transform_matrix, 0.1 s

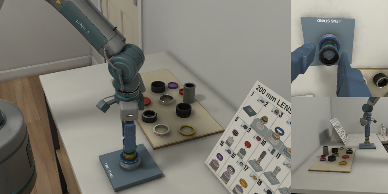R 444 -271 121, 3 11 -99, 26 96 12, 46. Base. Camera 172 -1038 757, 33 78 -53, 92 -40 0
matrix: -0.964 0.265 0.026 0.444 0.266 0.957 0.114 -0.271 0.005 0.117 -0.993 0.121; gripper: 0.046
base: 0.000 0.000 0.000

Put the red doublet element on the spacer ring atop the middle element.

matrix: -0.965 0.260 0.026 0.444 0.261 0.958 0.114 -0.271 0.005 0.117 -0.993 0.153
